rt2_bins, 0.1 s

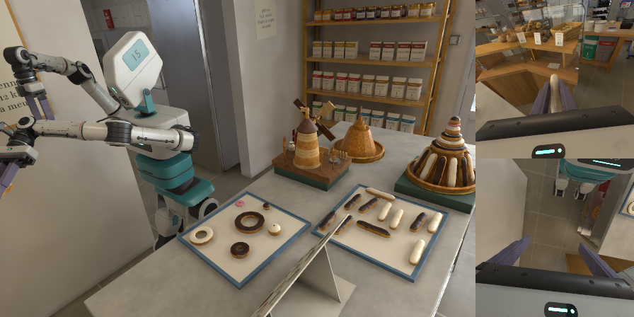R 416 -147 466, 0 0 -100, 0 100 0, 128. L 697 108 389, 75 47 -47, 53 -85 0, 24. Base. Camera 772 1165 822, -65 -60 -47, -63 77 -11

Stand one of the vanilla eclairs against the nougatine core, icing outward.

0 128 128 128 128 128 128 0 128 128 128 128 128 128 214 124 128 129
